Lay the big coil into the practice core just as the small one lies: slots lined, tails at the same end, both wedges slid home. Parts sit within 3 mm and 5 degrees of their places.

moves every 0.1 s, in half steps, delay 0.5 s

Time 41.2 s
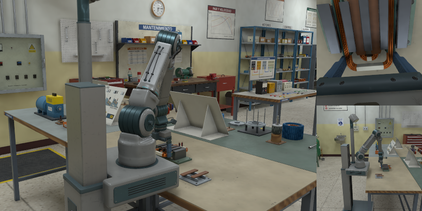C509 R506627636506600506566500425101e510489596

hold
hold
hold
hold
R500488500
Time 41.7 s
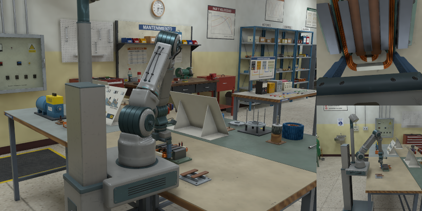C509 R506628636506600505566500425110e511490597

R500476500
R502454498
R504436501502498500492
R518426518504492498500
R537430534507482495480
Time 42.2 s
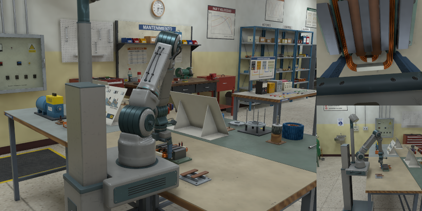C509 R506627636506600505566500425110e511489596

R553454550509474491500
R562478557511470491488
R564490560513468490500e534516500
R566490560515468490487
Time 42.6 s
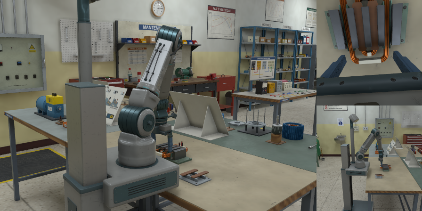C509 R508615637507600507568500427102e512483586

R566488560515468490500
R564490560515468492488
R564490560517468494500
R564490558517468494490
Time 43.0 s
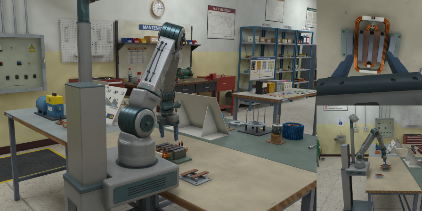C509 R520608648511598516582500442078e516483582

R560490557517470494500
R553492552516472496497
R541494537512480498500
R527494523508488499500
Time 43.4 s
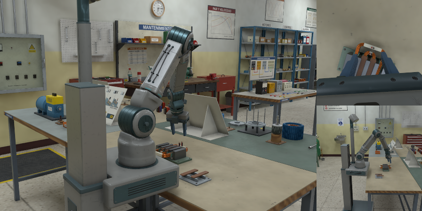C509 R535606662511594531594500466043e525488582

R511496511
hold
hold
hold
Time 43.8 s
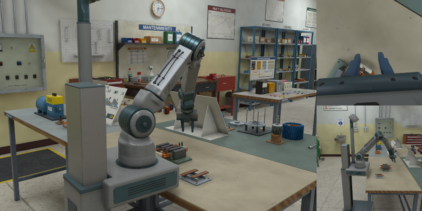C509 R545604672507591541598500482040e537495580

B498500497
R500500500500498500500 B490500489
B479500475
B467501462
R499496496 B458502450
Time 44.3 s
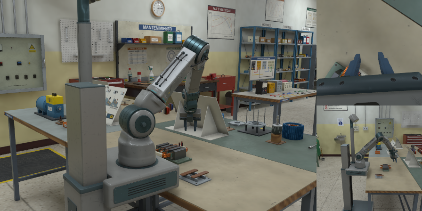C509 R546604672507591542599500484040e538496579

R502498498500502500500 B449503440
R502500498 B442504433
B436504427
R498498498 B432505424
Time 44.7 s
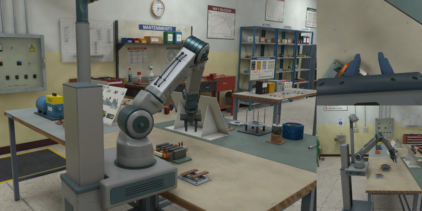C509 R547604666508591541598500480040e535496570

B430505421
B431505421
R500500500 B433505424
B437505428
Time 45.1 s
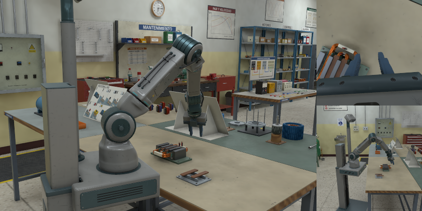C509 R552604638516591539593500462040e520496545

B442504435
B450503445
B459502455
R501502504 B469502466
